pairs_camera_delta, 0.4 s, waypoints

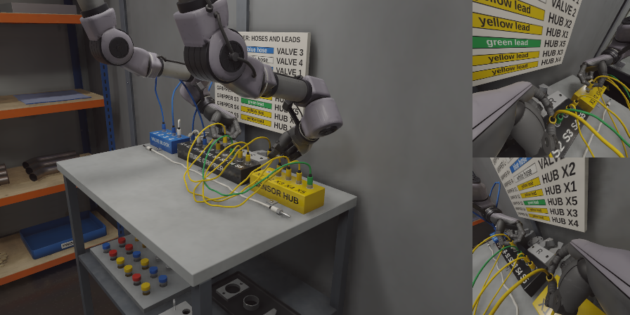R 90 -4 1053, -71 60 37, 34 -17 93, 1, tips 12 34 108, 22 56 111, 5 45 63, -12 43 55, -28 40 51. L -33 -51 1189, 3 89 -45, -97 -8 -23, 2, tips 14 -33 108, 22 -56 110, 5 -45 63, -12 -43 56, -28 -40 51. Base. Camera 1309, 1 -95 -32

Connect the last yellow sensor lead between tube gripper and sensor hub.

R: position x=+0 y=+8 z=+3 rotation rx=+0.0 ry=+0.1 rz=-0.1 grip=-1 thumb thumb_x=+4 thumb_y=+9 thumb_z=-4 index index_x=-1 index_y=-10 index_z=-6 middle middle_x=+0 middle_y=+0 middle_z=+0 ring ring_x=+0 ring_y=-1 ring_z=+0 little little_x=+0 little_y=+0 little_z=+0 | L: position x=+0 y=+8 z=+3 rotation rx=+0.2 ry=-0.1 rz=-0.1 grip=-1 thumb thumb_x=+3 thumb_y=-9 thumb_z=-4 index index_x=-1 index_y=+9 index_z=-6 middle middle_x=+0 middle_y=+0 middle_z=+0 ring ring_x=+0 ring_y=+0 ring_z=+0 little little_x=+0 little_y=+0 little_z=+0 | base forward=+0 left=+0 turn_left=+0.0
